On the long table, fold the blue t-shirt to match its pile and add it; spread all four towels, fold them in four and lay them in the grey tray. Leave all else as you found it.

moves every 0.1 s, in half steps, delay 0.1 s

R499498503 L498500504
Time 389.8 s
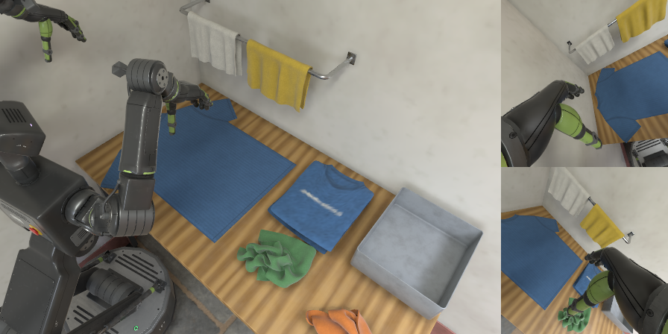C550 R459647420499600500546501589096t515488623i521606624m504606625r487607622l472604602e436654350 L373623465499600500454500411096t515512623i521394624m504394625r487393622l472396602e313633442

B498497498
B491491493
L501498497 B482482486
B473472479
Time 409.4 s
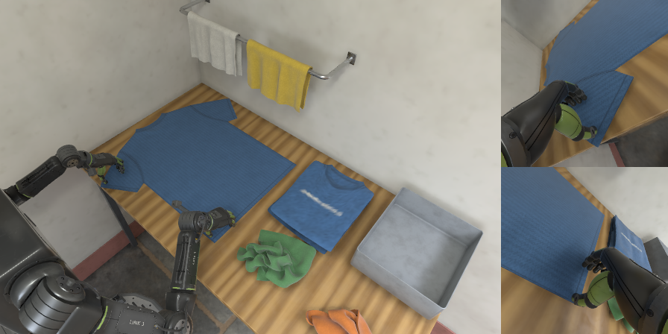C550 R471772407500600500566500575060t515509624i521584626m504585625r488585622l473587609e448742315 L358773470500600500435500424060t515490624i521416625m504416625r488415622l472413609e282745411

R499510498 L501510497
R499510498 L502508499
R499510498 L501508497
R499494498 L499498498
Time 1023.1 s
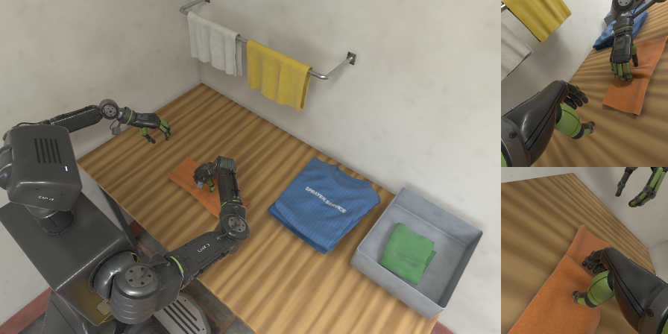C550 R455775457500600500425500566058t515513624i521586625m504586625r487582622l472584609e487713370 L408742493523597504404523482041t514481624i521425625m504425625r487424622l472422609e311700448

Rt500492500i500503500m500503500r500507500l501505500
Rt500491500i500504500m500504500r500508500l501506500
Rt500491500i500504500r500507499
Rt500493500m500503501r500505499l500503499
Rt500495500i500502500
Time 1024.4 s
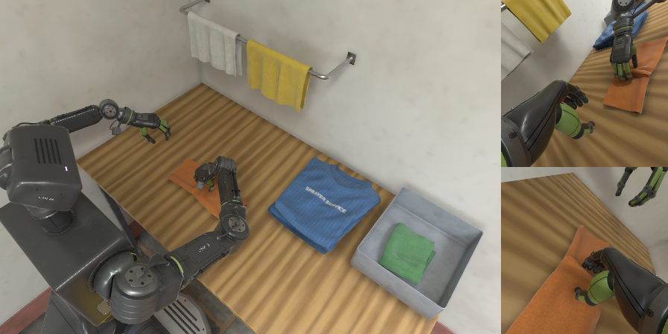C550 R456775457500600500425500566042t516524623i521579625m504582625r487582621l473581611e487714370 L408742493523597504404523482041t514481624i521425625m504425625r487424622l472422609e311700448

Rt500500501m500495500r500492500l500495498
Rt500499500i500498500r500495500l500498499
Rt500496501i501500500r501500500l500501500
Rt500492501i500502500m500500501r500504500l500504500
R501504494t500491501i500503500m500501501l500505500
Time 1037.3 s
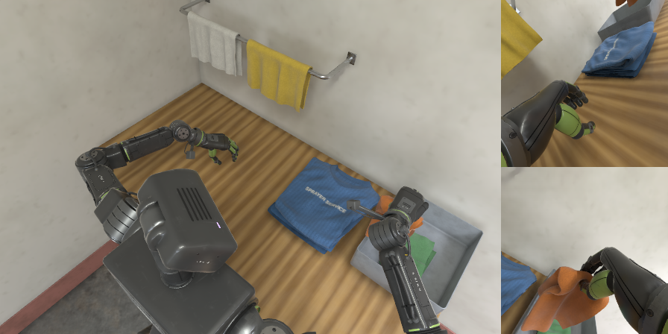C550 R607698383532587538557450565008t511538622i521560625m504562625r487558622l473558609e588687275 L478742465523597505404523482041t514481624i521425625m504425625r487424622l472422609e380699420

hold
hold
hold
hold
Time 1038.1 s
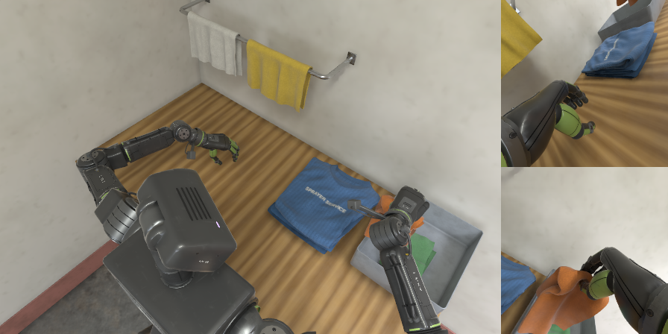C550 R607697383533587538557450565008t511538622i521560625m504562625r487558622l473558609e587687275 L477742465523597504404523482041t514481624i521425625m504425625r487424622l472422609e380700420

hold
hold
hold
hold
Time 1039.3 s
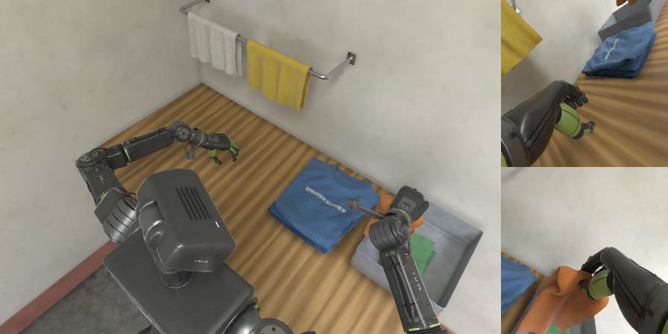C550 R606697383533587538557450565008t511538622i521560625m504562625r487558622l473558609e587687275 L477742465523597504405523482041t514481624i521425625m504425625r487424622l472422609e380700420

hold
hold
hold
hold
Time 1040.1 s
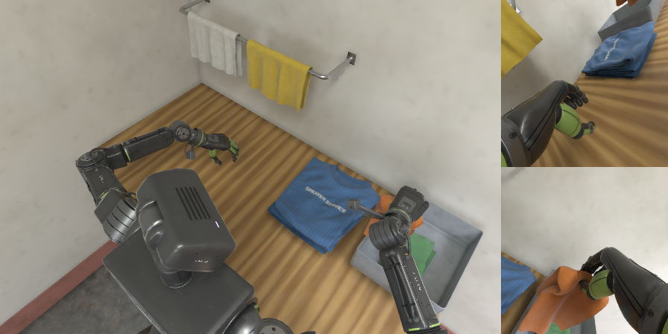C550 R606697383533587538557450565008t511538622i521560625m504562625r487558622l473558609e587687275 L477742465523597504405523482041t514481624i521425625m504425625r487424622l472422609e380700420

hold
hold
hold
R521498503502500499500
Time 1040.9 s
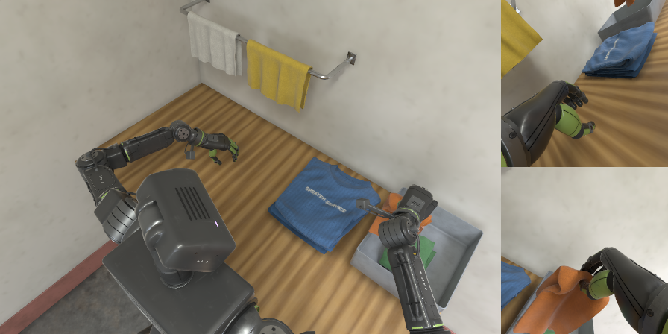C550 R616698385534586539556448565008t511538622i521560625m504562625r487558622l473558609e587688276 L477742465523597504404523482041t514481624i521425625m504425625r487424622l472422609e380700420

R568506513506502494500
R570510516507500496500
R571516521507500496500
R567520523506502494500
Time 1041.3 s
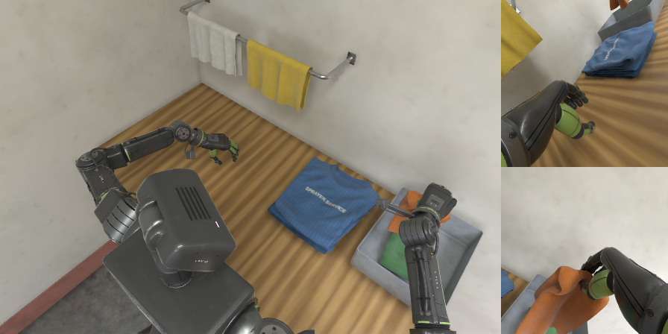C550 R631700389536583542554444562008t512538622i521560625m504562625r487558622l473558609e588690280 L477742465523597504405523482041t515481624i521425625m504425625r487424622l472422609e380700420

R562522526506502494500
R555526529507500496500e500510540
R547534529507500496500e499512542
R540540529
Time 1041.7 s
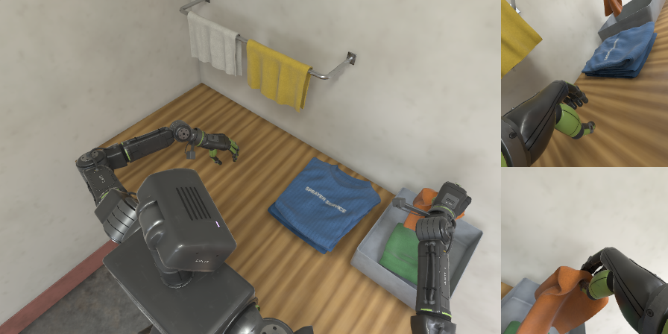C550 R646707396540579546552439560008t512538622i521560625m504562625r487558622l473558609e588692288 L477742465523597504404523482041t515481624i521425625m504425625r487424622l472422609e380699420

R534548526504500495500
R530552524
R525548520503502498500
R520544516503502498500
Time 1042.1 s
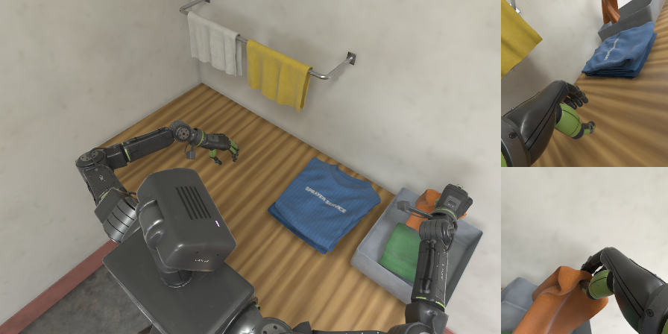C550 R652717401541578547551437559008t512539622i521560625m504562625r487558622l473558609e586697297 L477742465523597504404523482041t514481624i521425625m504425625r487424622l472422609e380699420

R516540513503500498500
R508522509
R501506502
R499496496502502499500
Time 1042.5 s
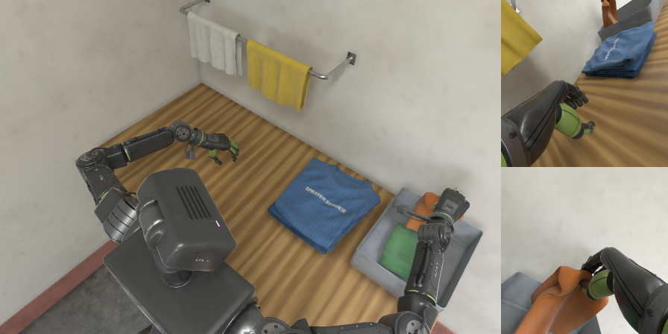C550 R655725404542577548550436558007t512539622i521560625m504562625r487558622l473558609e584700301 L477742465523597504404523482041t514481624i521425625m504425625r487424622l472422609e380699420

R499496496
hold
R499498498
hold
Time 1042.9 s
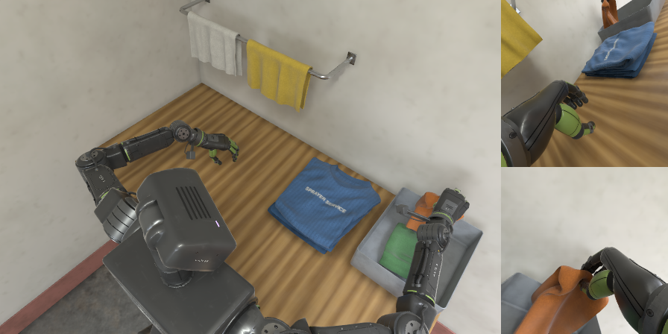C550 R655724404543576548551436557007t512539622i521560625m504562625r487558622l473558609e584701301 L477742465523597504404523482041t514481624i521425625m504425625r487424622l472422609e380699420

hold
R498508497
R497518495
R496522493
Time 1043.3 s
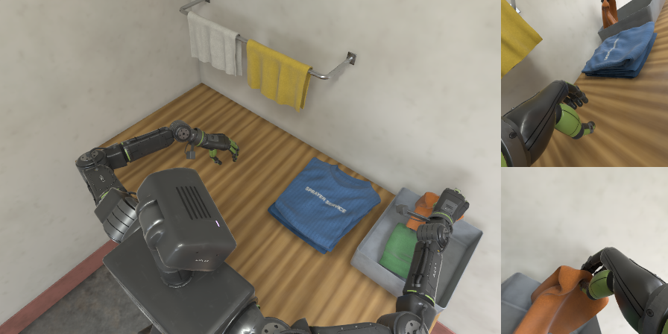C550 R655727404543577548551436557007t512539622i521560625m504562625r487558622l473558609e584702301 L477742465523597504405523482041t514481624i521425625m504425625r487424622l472422609e380699420

R496516493
R491512489
R487506484498498501500
R482502476
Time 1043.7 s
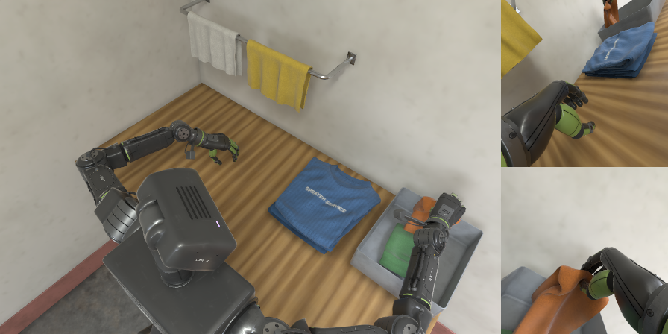C550 R653730402542577548550436558007t512539622i521560625m504562625r487558622l473558609e583705298 L477742465523597504405523482041t514481624i521425625m504425625r487424622l472422609e380699420

R476500470
R472504468499500503500
R474504467498500504500
R475504469497500502500e502498463
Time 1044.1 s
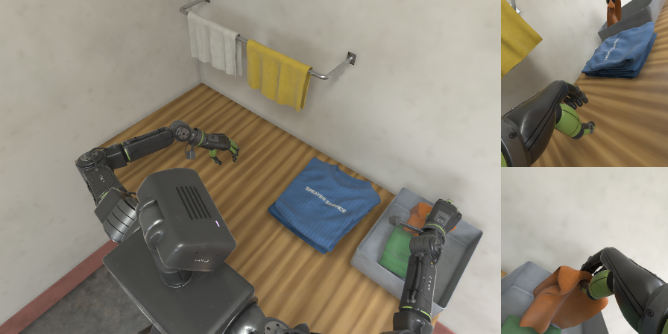C550 R648731396541578547551438559008t512539622i521560625m504562625r487558622l473558609e583707290 L477742465523597504405523482041t514481624i521425625m504425625r487424622l472422609e380699420

R473508470497500502500e500500464
R473510470497500502500e500500467
R476512470496500505500
R478510474496500505500
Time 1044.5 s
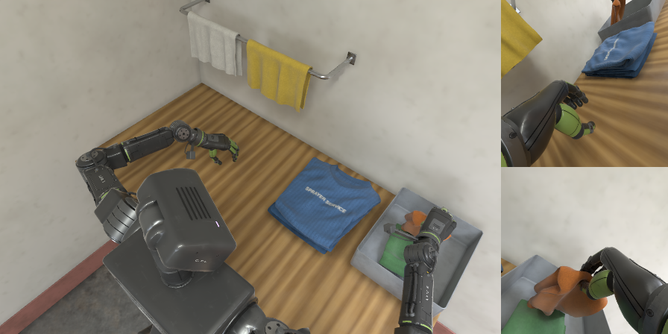C550 R643733390540580545552440560008t512538622i521560625m504562625r487557622l473558609e583707282 L477742465523597504404523482041t514481624i521425625m504425625r487424622l472422609e380699420

R479514475495500503500
R482514480495500503500
R485514481496500505500
R486514483496500505500
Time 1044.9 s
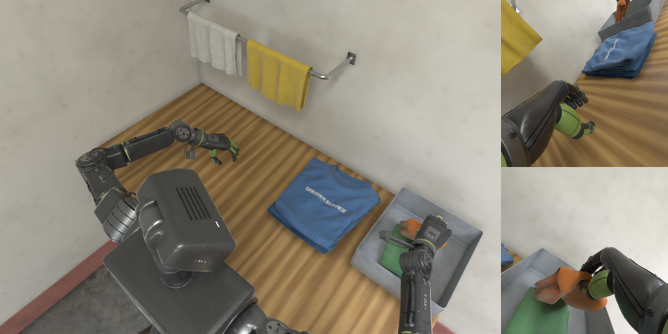C550 R639737386537582542554443562008t512538622i521560625m504562625r487557622l473558609e583707277 L477742465523597504405523482041t514481624i521425625m504425625r487424622l472422609e380699420

R487512484496500505500
R487512484m501495499
R487512487497500502500
R493506493
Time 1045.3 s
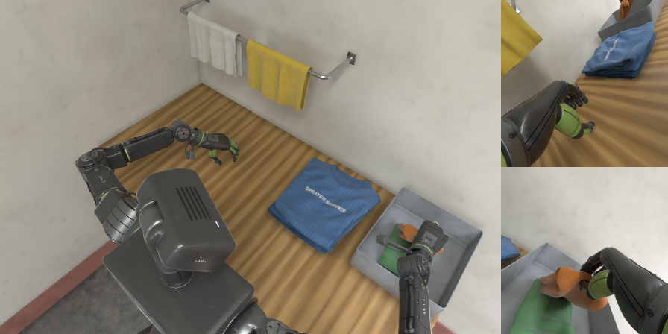C550 R636740382535584541556446564007t512538622i521559625m504562625r487557622l473558609e582707274 L477742465523597504405523482041t514481624i521425625m504425625r487424622l472422609e380699420

Rt504512496i499493498m500495498r500498499
hold
hold
Rt504513496m500495498l500499500
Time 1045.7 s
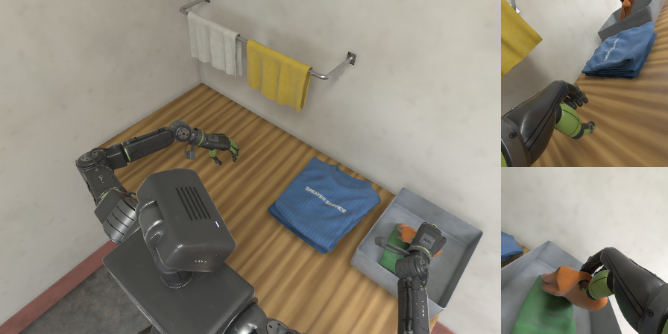C550 R636740382535585540556447564007t512539623i521559625m504561625r487556621l473557609e582707274 L477742465523597504404523482041t514481624i521425625m504425625r487424622l472422609e380699420

Ri500493497
hold
Ri499492497m500494498
hold
R498500497
R496504493
R493508493498500501500
R490512492497500502500
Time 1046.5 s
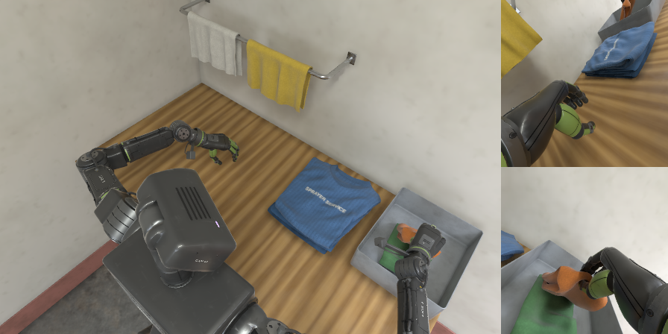C550 R635742381534585539556448564007t512538623i521559625m503561625r487556621l473557609e582707274 L477742465523597504404523482041t515481624i521425625m504425625r487424622l472422609e380699420

R489514490496500505500
R488516489
R488518489497500502500r501499500
R488522489495500503500
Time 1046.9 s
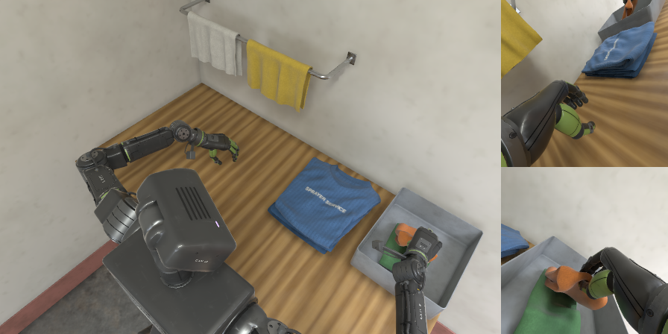C550 R633746379532587537557451566007t512538623i521559625m503561625r487556621l473557609e582708272 L477742465523597504404523482041t514481624i521425625m504425625r487424622l472422609e380699420

R488524489494500506500t504514495
R490524488494500506500
R490524488493500504500
R491526489492500505500
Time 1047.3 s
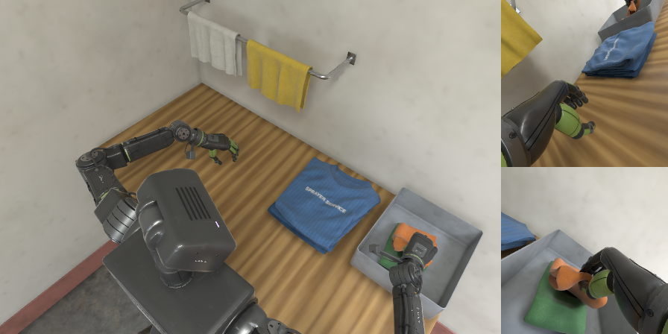C550 R630752376529590532559457568007t512538623i521559625m503561625r488556622l473557609e581708271 L477742465523597504404523482041t515481624i521425625m504425625r487424622l472422609e380699420

R492526491493500507500
R493524493494500506500r500499500
R495522492494500506500
R496520493
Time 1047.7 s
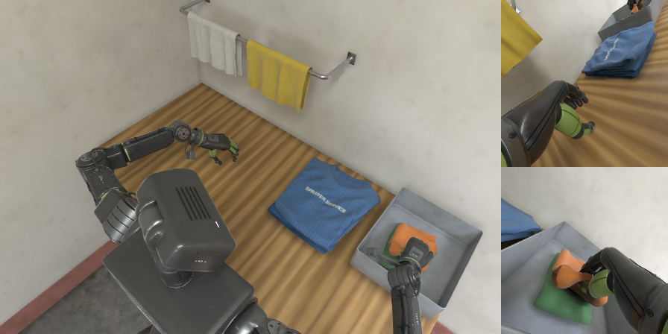C550 R629758375524593528561463570007t512538623i521559625m503561625r488555622l473557609e581708272 L477742465523597504404523482041t514481624i521425625m504425625r487424622l472422609e380699420

R497516495497500502500
R495516496495500503500
R495512496
hold
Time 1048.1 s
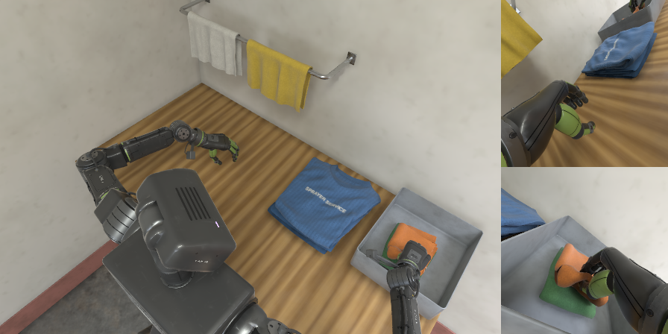C550 R628762374523594526562466571007t512538623i521559625m503561625r488555622l473557609e581709272 L477742465523597504404523482041t514481624i521425625m504425625r487424622l472422609e380699420

hold
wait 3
R501498497
hold
hold
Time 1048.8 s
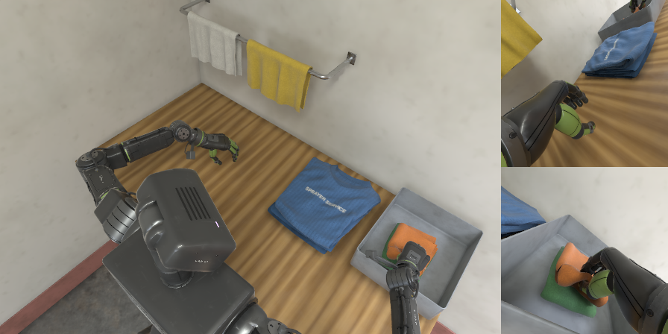C550 R628761374523594526562465571007t512538623i521559625m503561625r488555622l473557609e581709272 L477742465523597504405523482041t514481624i521425625m504425625r487424622l472422609e380700420

hold
R499498498498500501500t504512496i500493498
R499498498496500505500t503503499i500498499m501499499r500504500l500504500
R499498498496500505500t503495501i500503501m501502500r500508500l500507500
R499500498495500503500t503491501i500507501m500505500r500509500l500507500
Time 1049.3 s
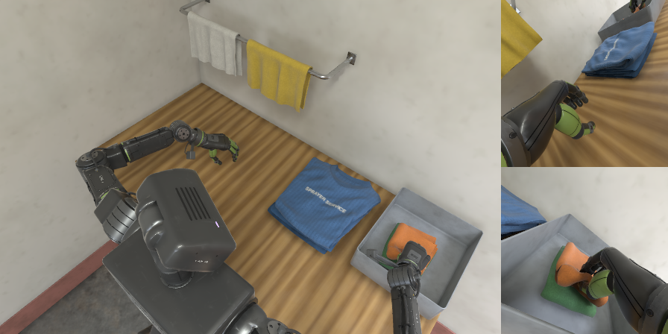C550 R628761374521595524562468572010t513536624i521559625m504562625r488559622l473560609e582708273 L477742465523597504405523482041t514481624i521425625m504425625r487424622l472422609e380700420

R499498498493502504500t502489501i500509501m500506500r500509500l500508500
R498496497493502507500t501491500l500506500
R498498497493500507500t500493500i500506500m500506500r500507500l500508500
R498498497493500507500l500506500
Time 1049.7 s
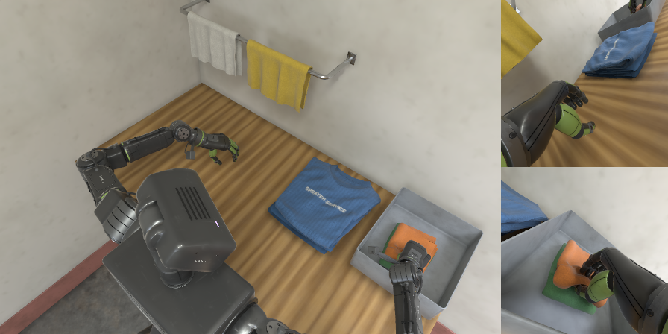C550 R627761373517597519564475573028t515525624i521568626m504568625r488568622l473569609e583706274 L477742465523597504405523482041t514481624i521425625m504425625r487424622l472422609e380699420

R495498496491500508500t500495500i500506500m500506500r500507500l500507500
R498496497491500508500t500495500m500505500l500505500
R498494497489500509500t500494500i500506500m500506500r500506500l500506500
R497490495488500510500r500504500e508482516
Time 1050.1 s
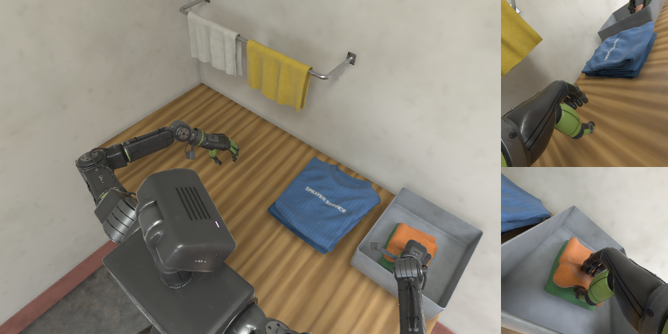C550 R627761373509599511566486574042t515518624i521575626m504576625r488576622l472578609e584705277 L477742465523597504404523482041t514481624i521425625m504425625r487424622l472422609e380699420

R497490495489500509500t500495500i500505500m500505500r500505500l500505500e508484516
R498490497490500507500t500495500i500505500m500504500r500505500l500505500e506488513
R495490496490500507500m500504500
R495490496493500507500
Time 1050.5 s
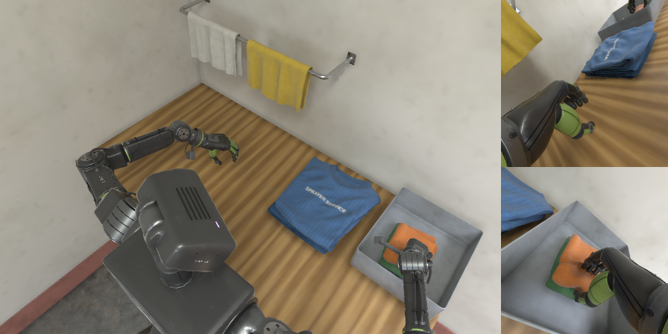C550 R626759372503600503566495575052t515513624i521581626m504580625r488581622l472583609e585701279 L477742465523597504404523482041t514481624i521425625m504425625r487424622l472422609e380700420

R498494497
hold
hold
hold
